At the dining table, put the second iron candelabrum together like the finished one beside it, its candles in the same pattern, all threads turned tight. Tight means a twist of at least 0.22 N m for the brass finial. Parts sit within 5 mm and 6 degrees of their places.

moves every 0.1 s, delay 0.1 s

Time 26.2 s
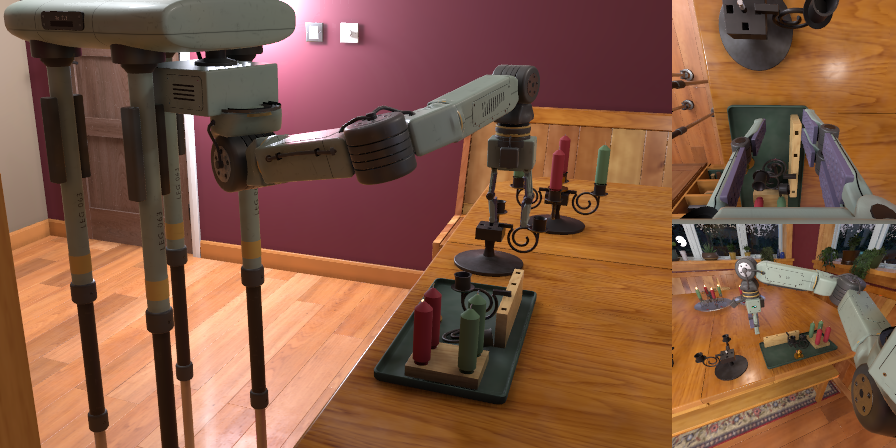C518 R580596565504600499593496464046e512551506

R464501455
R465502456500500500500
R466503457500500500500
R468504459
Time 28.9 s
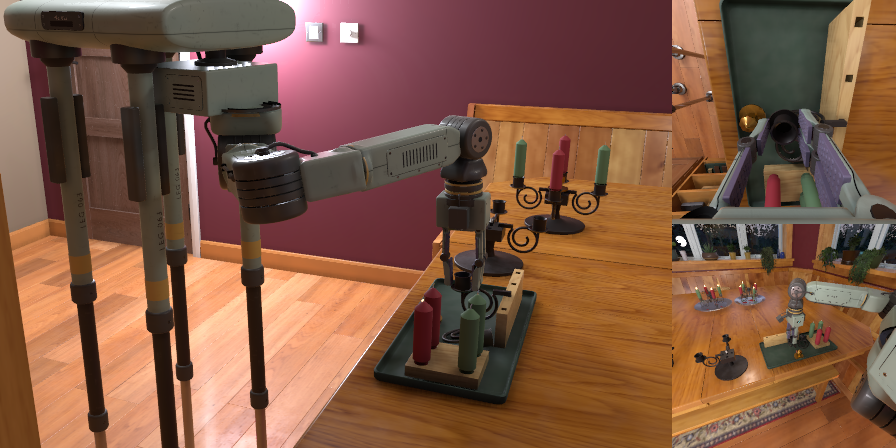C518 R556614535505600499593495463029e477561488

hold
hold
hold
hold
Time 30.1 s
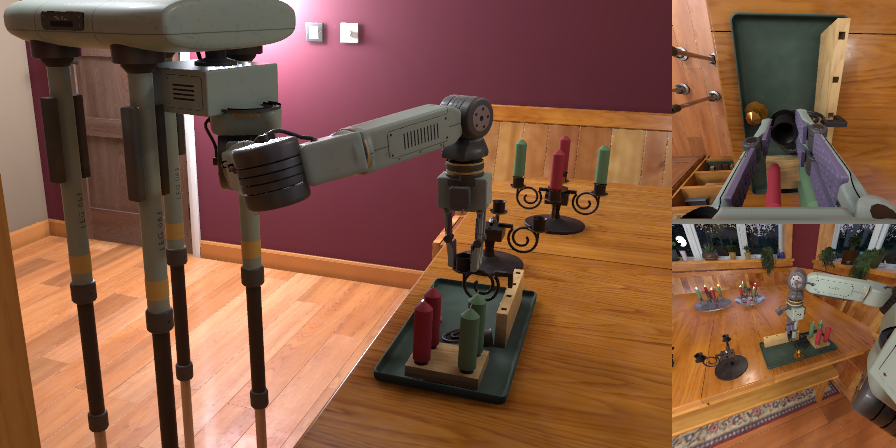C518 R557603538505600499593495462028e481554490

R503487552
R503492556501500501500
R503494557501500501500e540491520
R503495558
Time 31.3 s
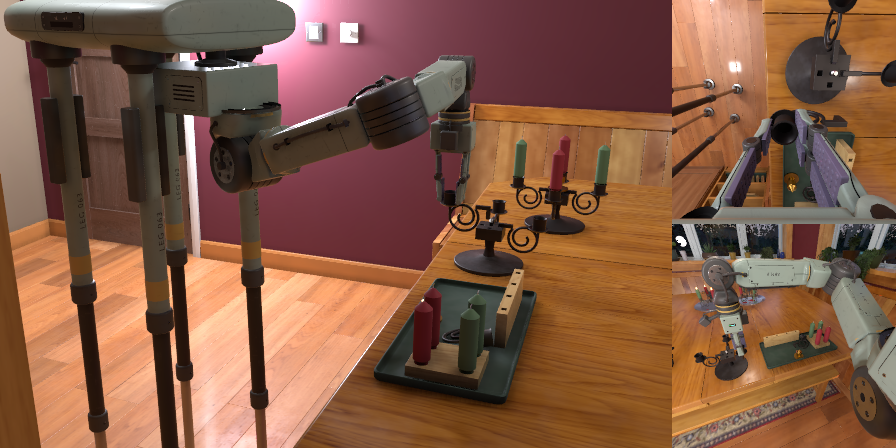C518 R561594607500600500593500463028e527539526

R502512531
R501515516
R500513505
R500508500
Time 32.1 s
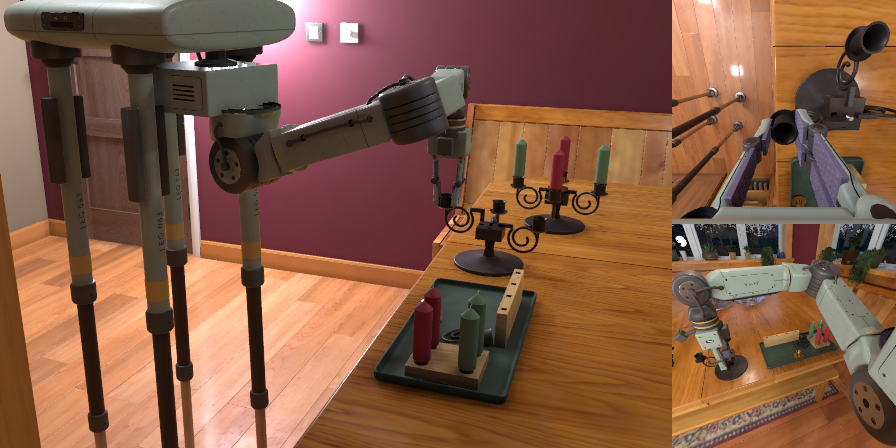C518 R562600618500600500593500463028e532541532

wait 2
R500500500
R500502501
R500504501
R500506500
R500506500
R500506500
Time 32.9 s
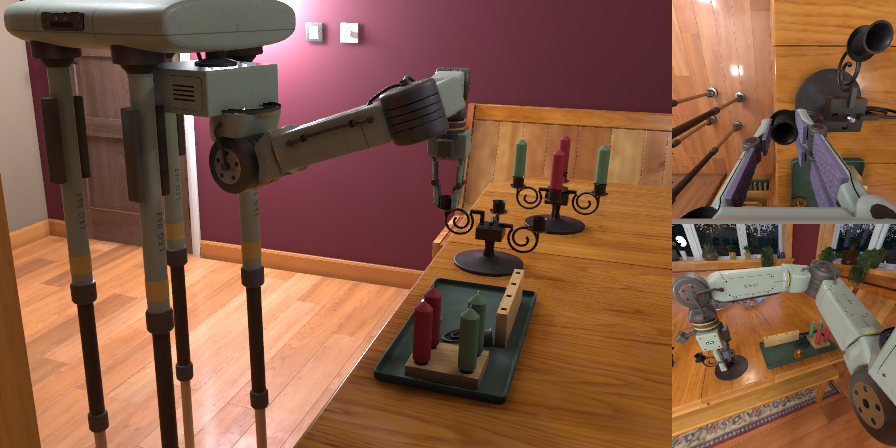C518 R562602618500600500593500463028e532542532

R500505500
R500506500
R500506500
R500506500
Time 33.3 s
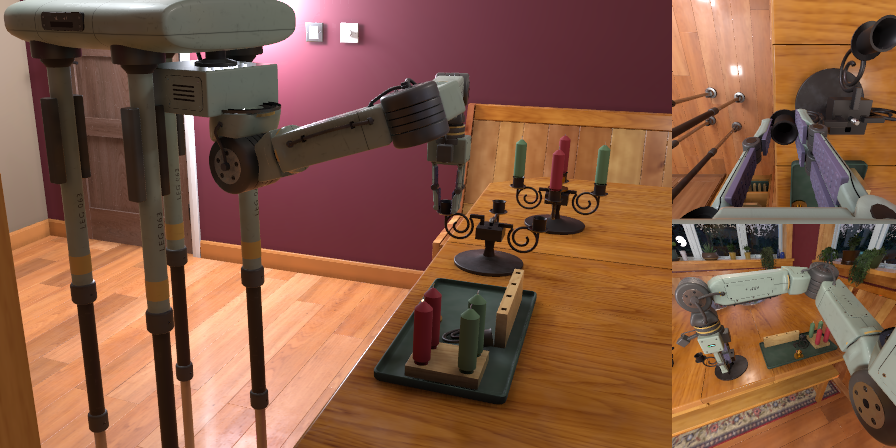C518 R562605618500600500593500463028e533543532

R500505500
R500505500
R500504500
hold
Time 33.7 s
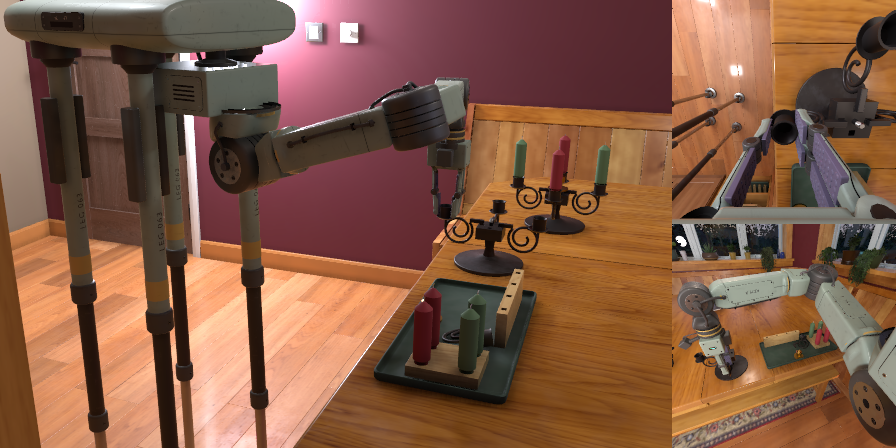C518 R562607618500600500593500463028e533544532

hold
R500500500500500500518
hold
hold
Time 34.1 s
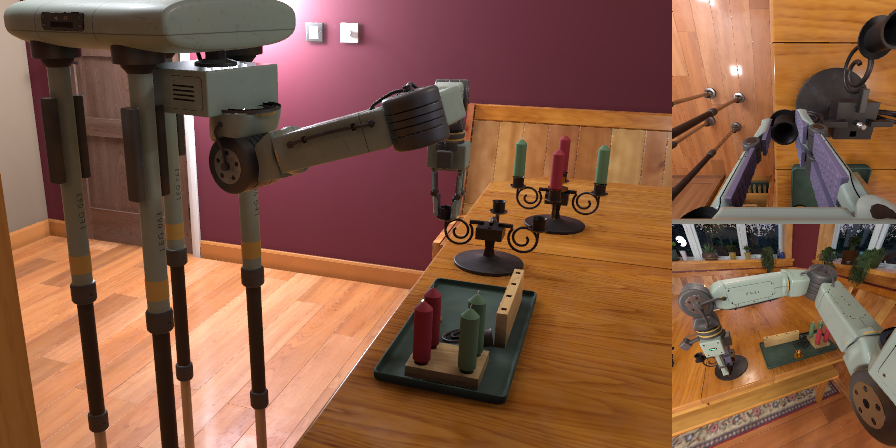C518 R562607618501600500593500463031e533544532

hold
hold
hold
hold
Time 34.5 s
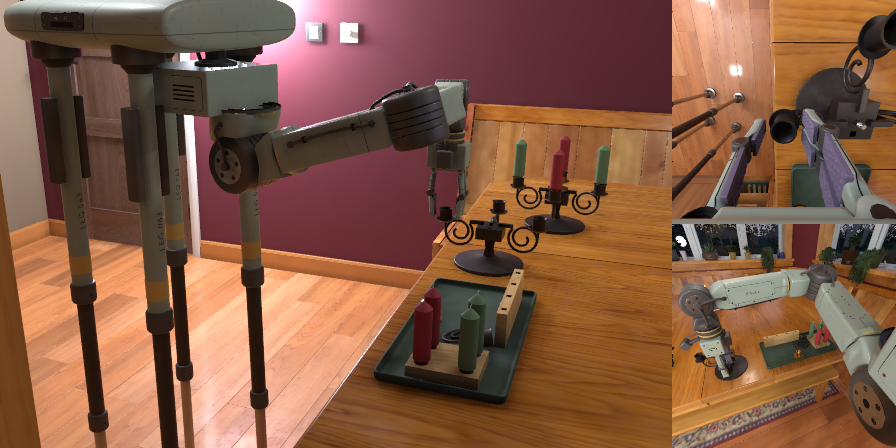C518 R562607618501600500593500463046e533544532

hold
R500498500
R500490500
R500482498
R500476491
R500477481500500500497
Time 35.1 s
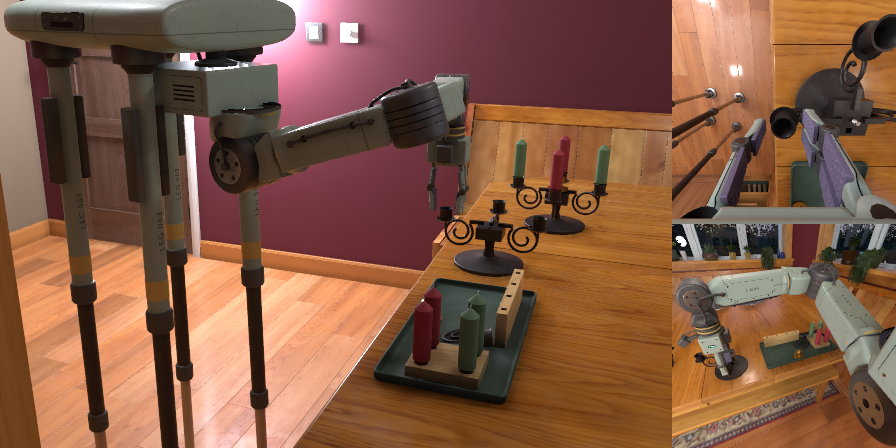C518 R562601617501600500593499463046e531542531

R500485465500501501500
R499495452500502501500
R499502445500502500500
R499506444500502500500e469512461
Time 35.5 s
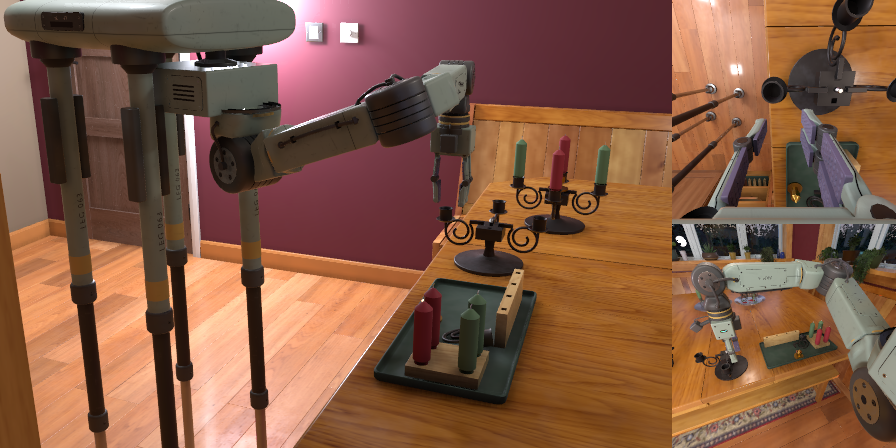C518 R561597599501600501592500461043e521542518

R499507444499503500500
R500507444499503501500
R499506444499502501500
R500506446500502500497
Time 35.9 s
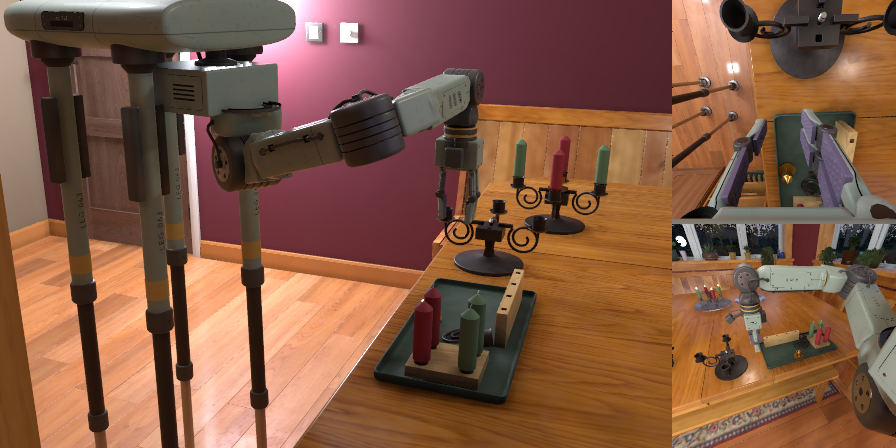C518 R561600578500600501591500458043e507547503

R500506445500503500500
R499507444499503500500
R499507445499503500500
R500506446
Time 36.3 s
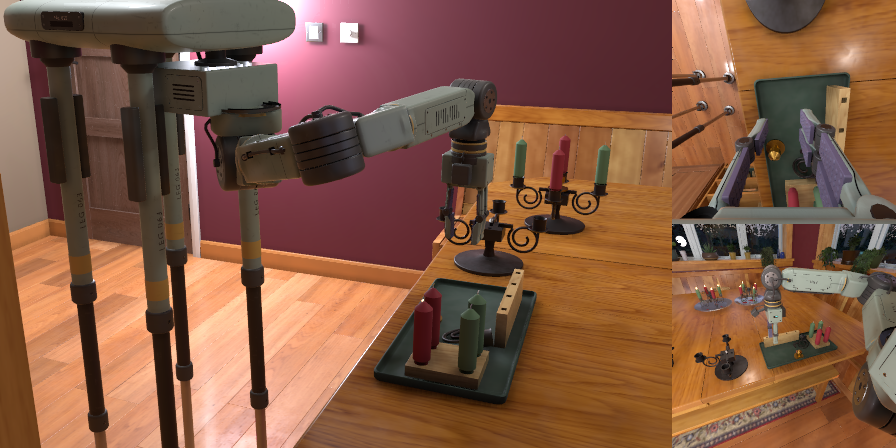C518 R561603552500600500589500454040e492551494

R500506446500502500500
R499506445499503500500
R499506446499503500500
R499506447499502500500
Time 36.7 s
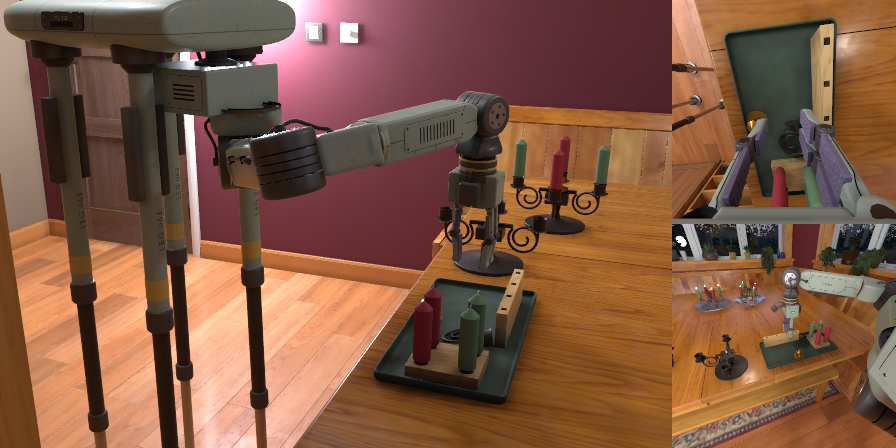C518 R560605532500600501587500451040e479555489

R500508447499502500500
R500509452500502500500
R500511461
R499512472
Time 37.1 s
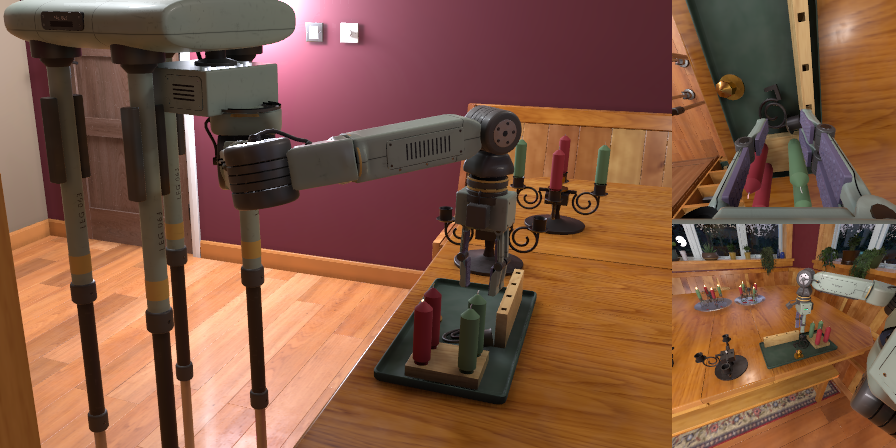C518 R560609510500600501586501449040e473558488

R500512484499500500500
R500510492
R500506497
hold
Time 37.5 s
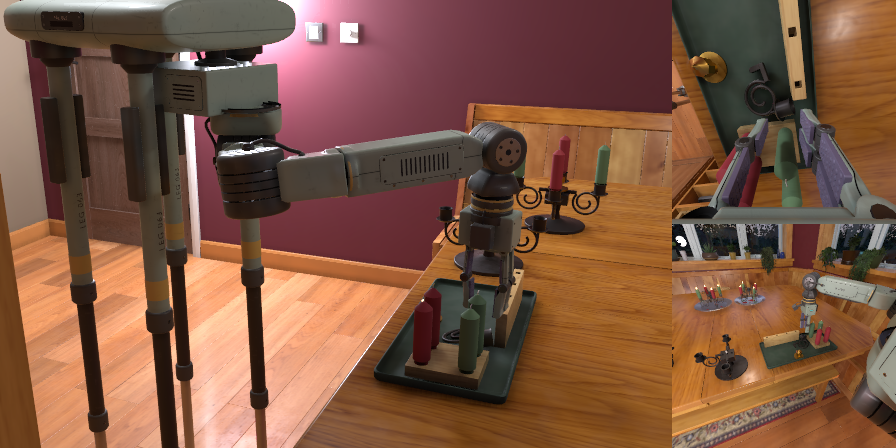C518 R560613505500600501586500449040e472560487

R500500500
hold
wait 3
R500505500
R500510499
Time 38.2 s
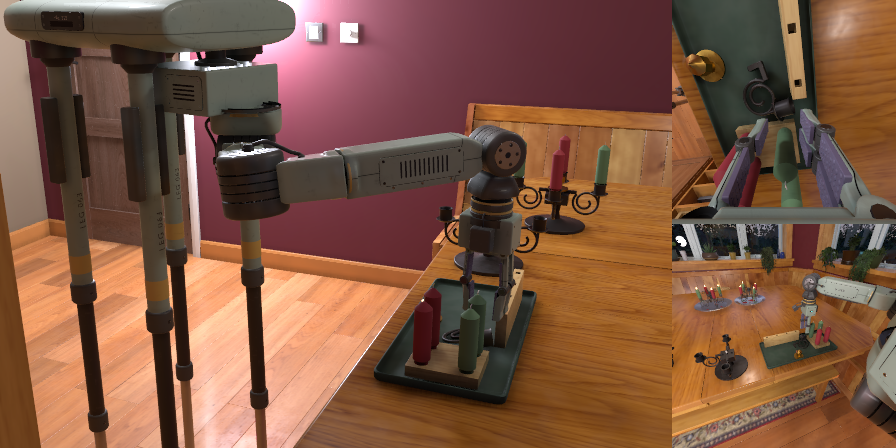C518 R560614505500600500586500449040e471560487

R500514499
R500515499
R500516500
R500516500
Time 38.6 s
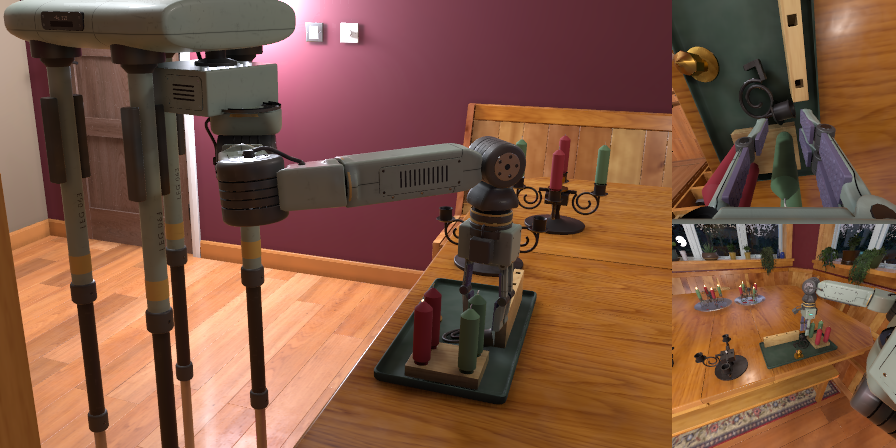C518 R560620504500600500586500449040e471563487

R500513500
R499510500
R500505500
hold
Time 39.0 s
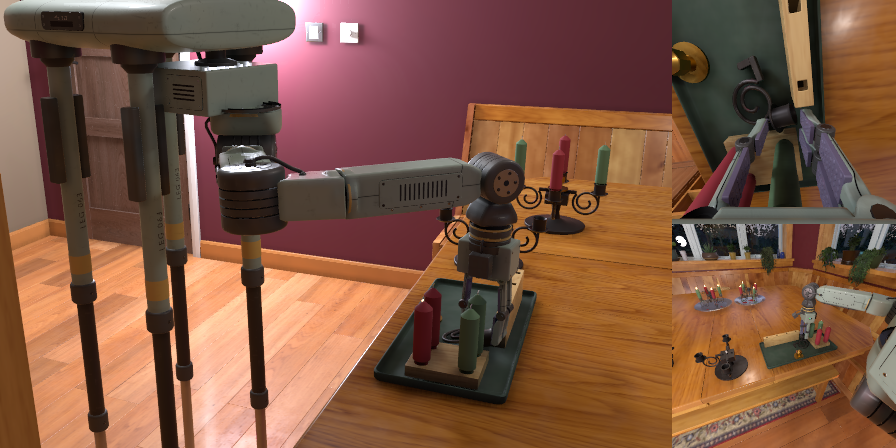C518 R560624504500600500586500449040e471565487

hold
R500500500500500500469
hold
hold
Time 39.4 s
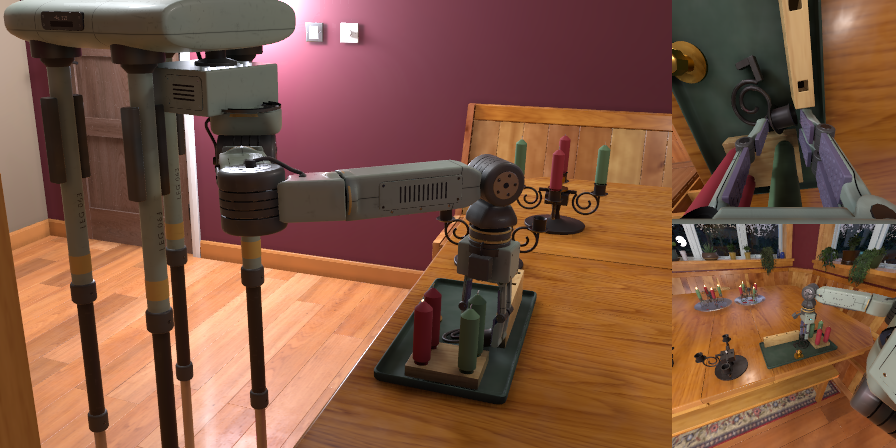C518 R560624504500600500586500449035e471565487

hold
hold
hold
hold
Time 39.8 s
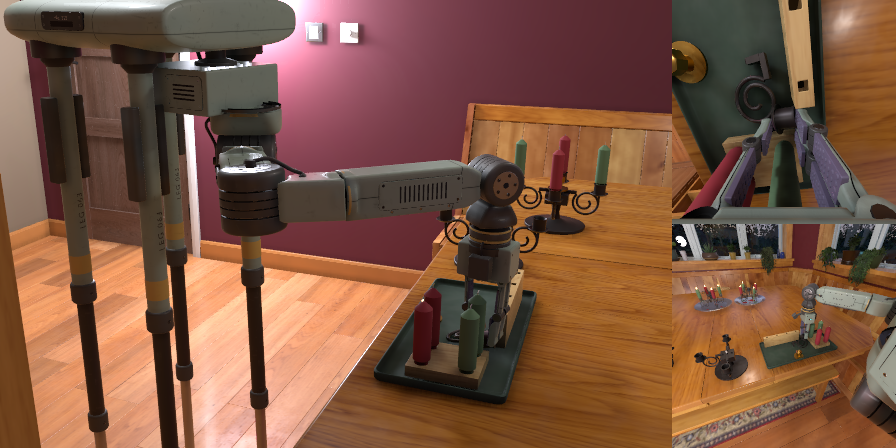C518 R560624504500600500586500449028e471565487

hold
hold
hold
R496500504e496505499
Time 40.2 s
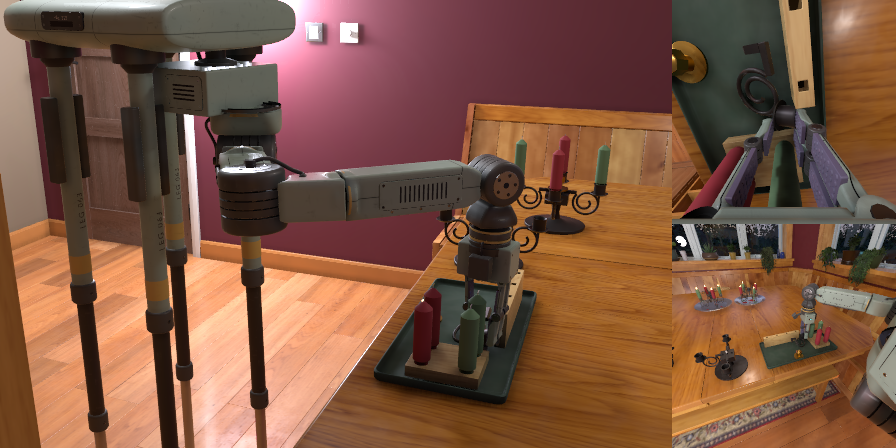C518 R560624505500600500586500449026e471565487

R492500508e494504499
R489500512
R488500513
R490499510
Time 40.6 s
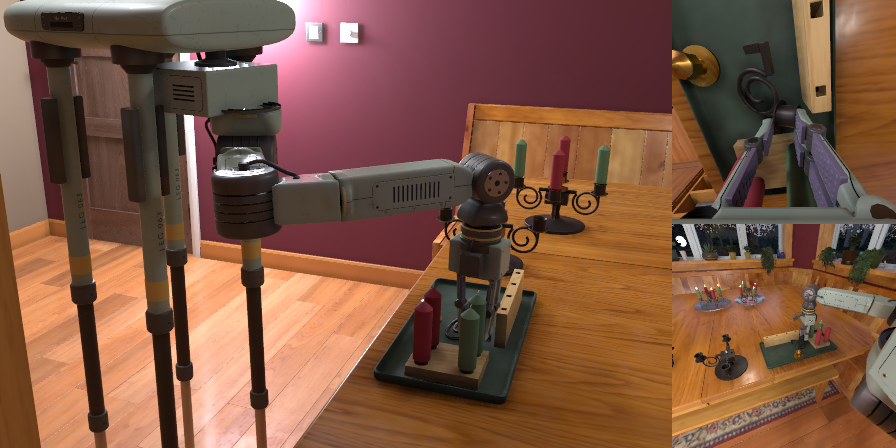C518 R556624509500600500586500449026e468566486

R492500507500500500515
R496500504
R498500502
hold
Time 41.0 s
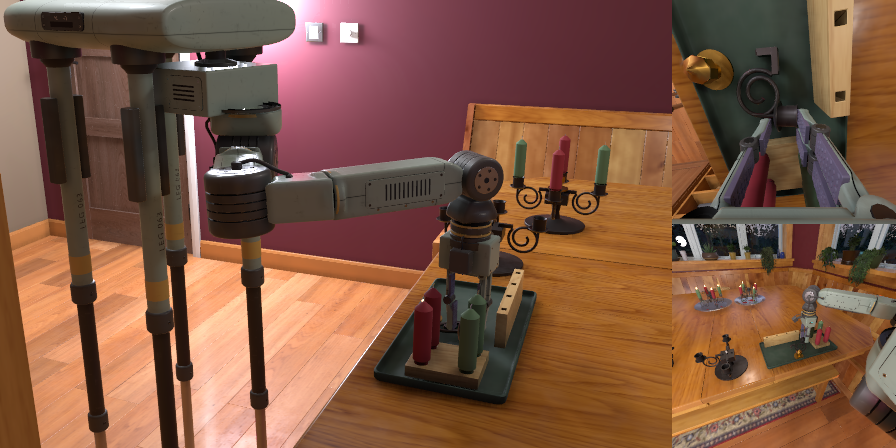C518 R554624511500600500586500449040e467566486

R500500500
hold
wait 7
R500499500
R500494500
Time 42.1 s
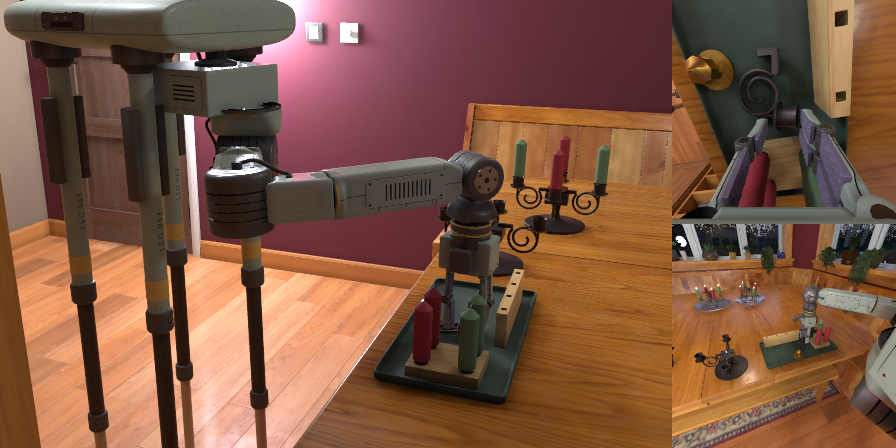C518 R554624511500600500586500449041e467566486

R500487500
R498477501
R495470503
R487470509
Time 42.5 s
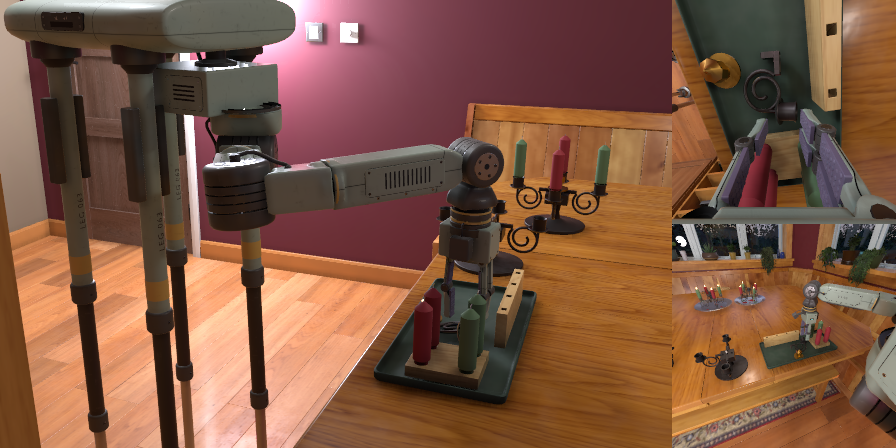C518 R553616511500600500586500449041e466562486

R479474515
R476482516
R478489514
R484494511
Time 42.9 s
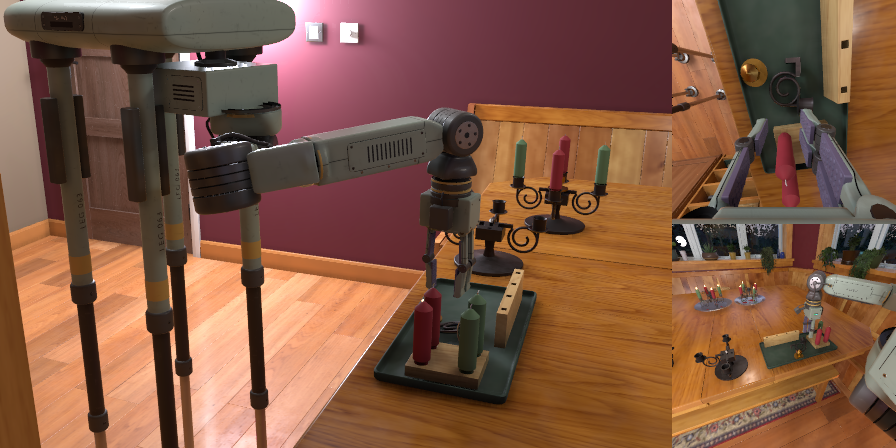C518 R544607517501600500586499449041e459557487

R490497507
hold
R499500501
R500500500
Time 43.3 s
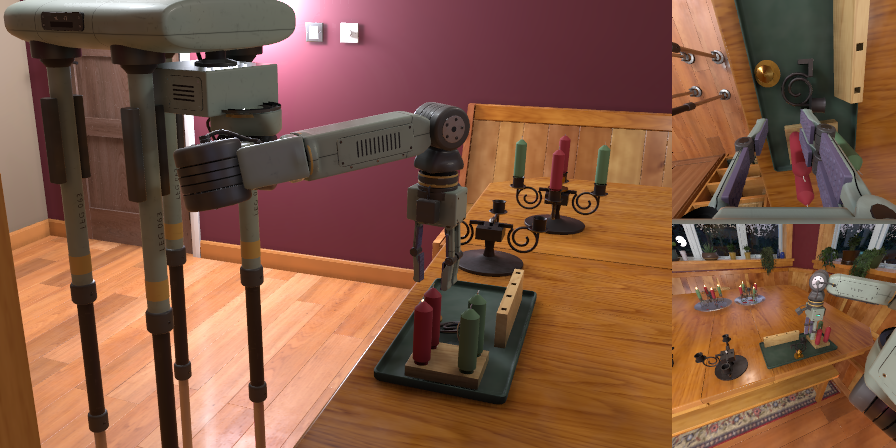C518 R541606519500600500586500449041e458557487

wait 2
B495501500
B483503500
B469506500
B459508500
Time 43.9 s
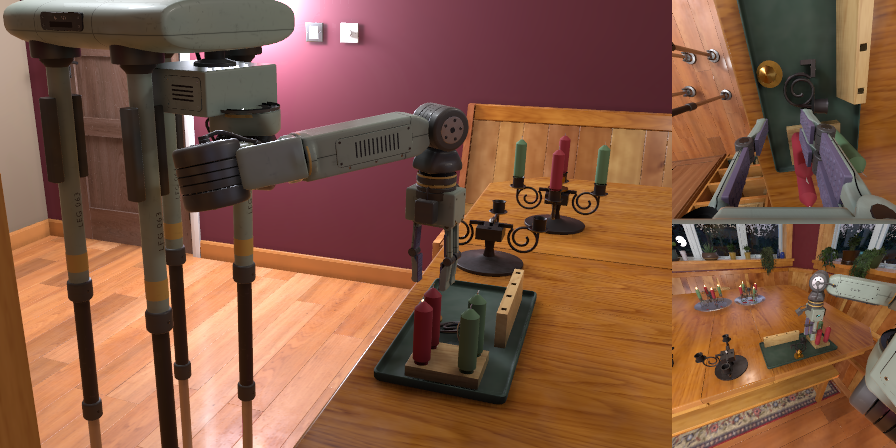C518 R538607522500600500586500449041e453557491

R499499501 B459509500
B469507500
B487503500
hold
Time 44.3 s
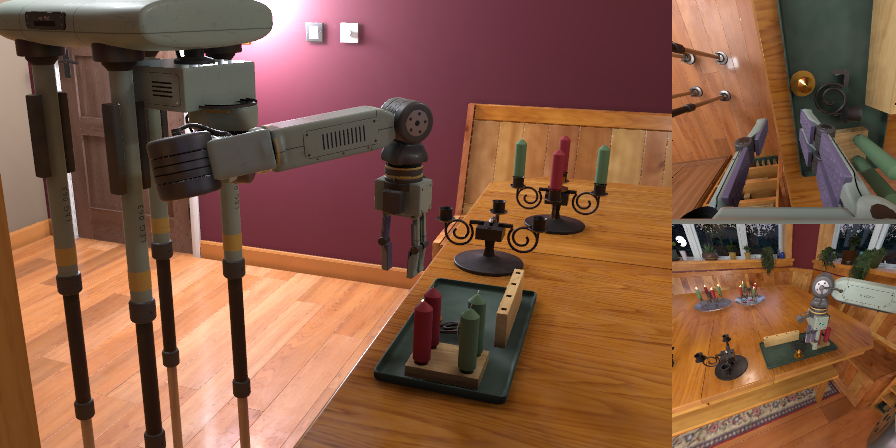C518 R527606534500600500586499449041e444557501

hold
hold
hold
hold
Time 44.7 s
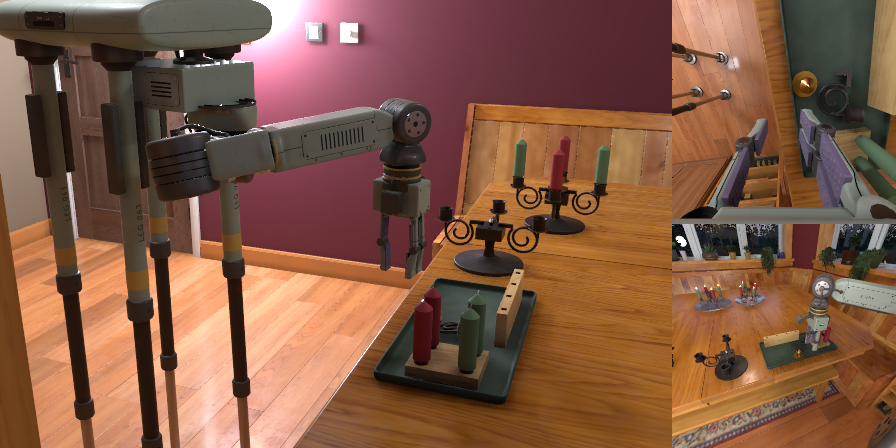C518 R528606533500600500586500449041e444557500

R501501499
R505501497499503500500
R511502495499508501500
R516503492497517501500
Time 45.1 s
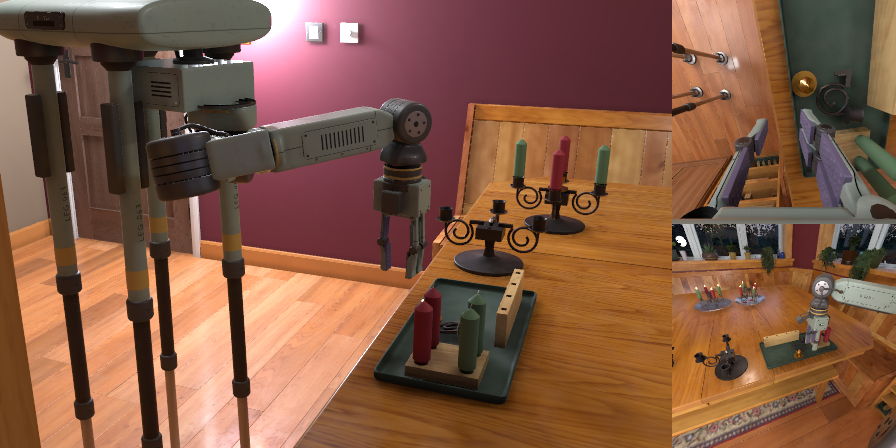C518 R529607532500600499584500446041e447556500

R519503491496525501500
R521503490494530501500
R521503489493532501500
R522504488493534500500
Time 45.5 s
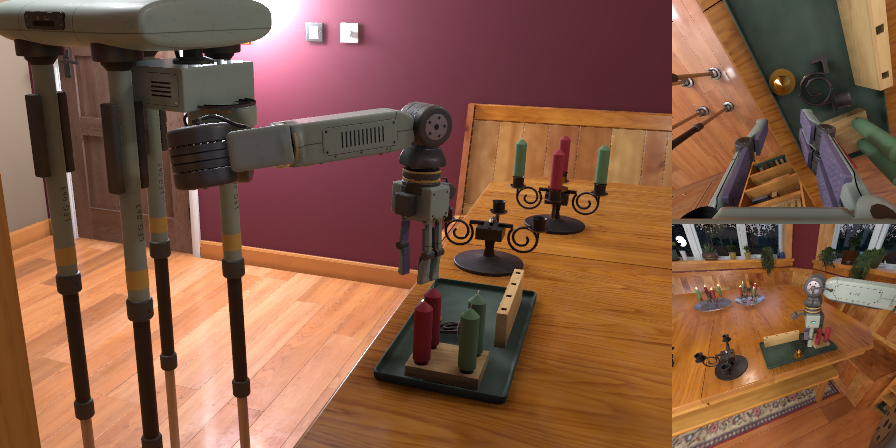C518 R537608528497600494560497420041e456551502

R522503488493534499500
R522503489492534499500
R521503489492533498500
R522504489491533497500
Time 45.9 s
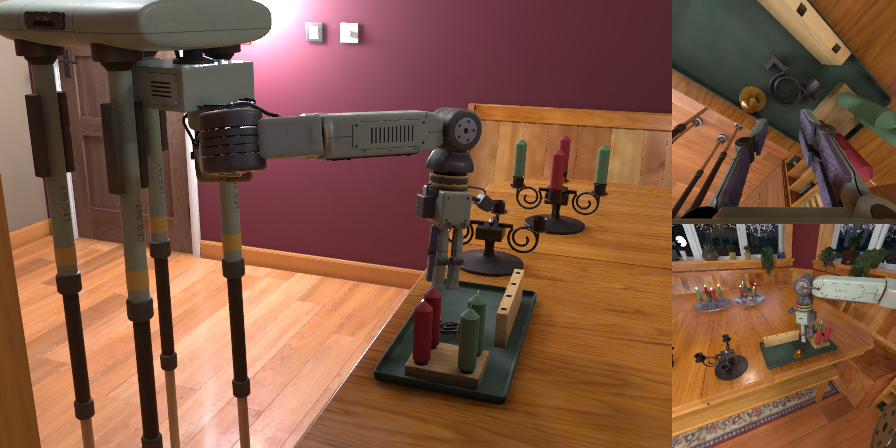C518 R546610523492599486515487402041e467547505

R521505488491533497500
R521505489491532496500
R520506489491530496500
R518508489492524496500
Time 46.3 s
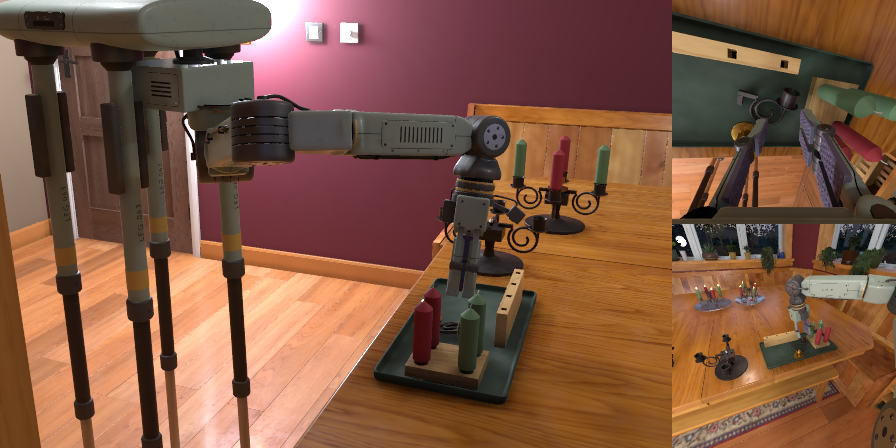C518 R556612518487597478464474410041e477546509

R514510490494516497500
R510511492497508498500
R505510494
R502507497
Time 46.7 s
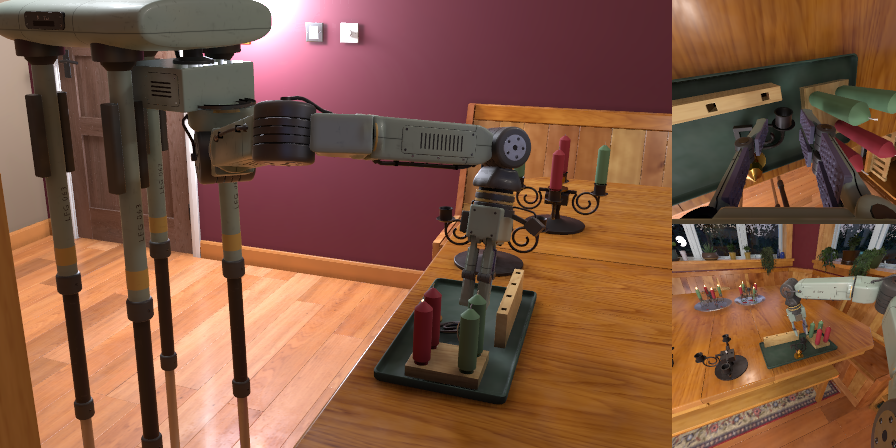C518 R561616515486596475450471418041e482548510

hold
hold
hold
hold
hold
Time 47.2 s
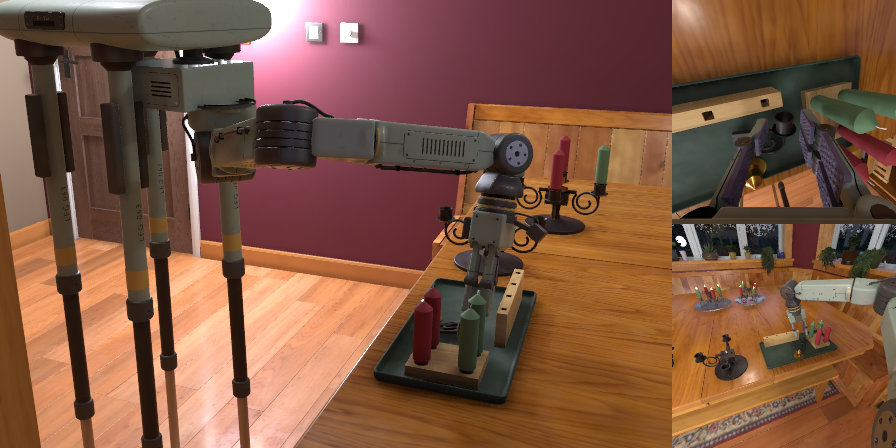C518 R561617514486596475450471418041e482548510

hold
R499506498
R498513496
R497518495
R497518495e498512496
R497517496
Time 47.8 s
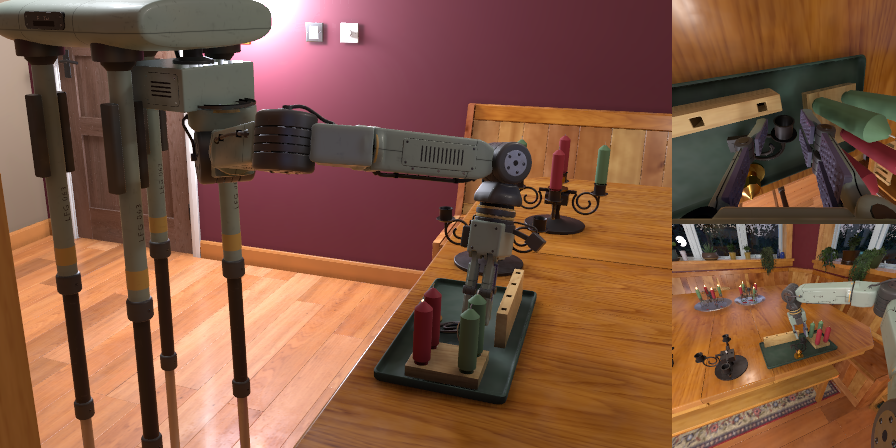C518 R560623512486596475450471418041e481552509

R498514497
R499507498
hold
R500500500
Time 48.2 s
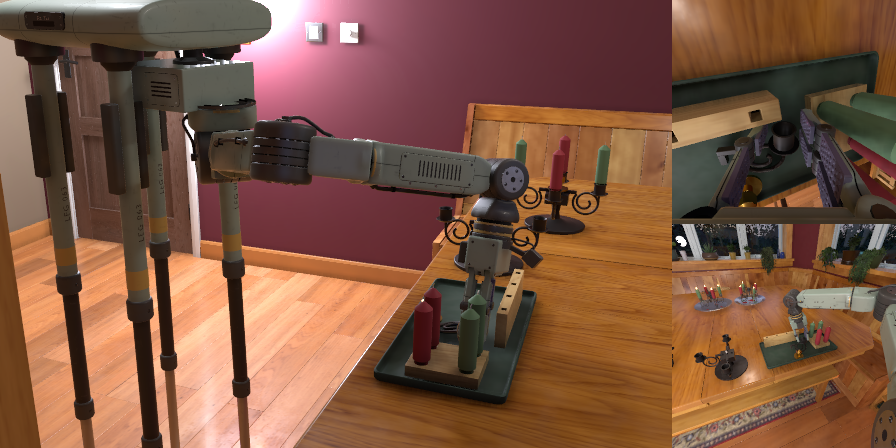C518 R559627511486596475450471418041e481554508

R500500500500500500474
hold
hold
hold
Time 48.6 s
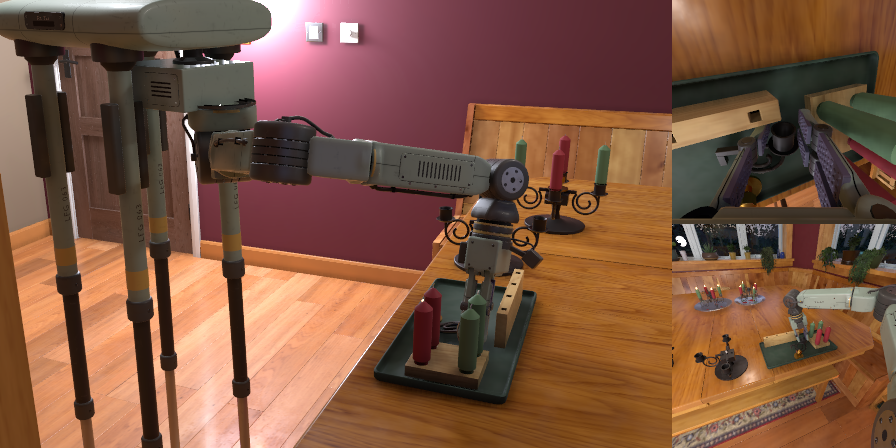C518 R559627511486596475450471418029e480554508

hold
hold
hold
hold
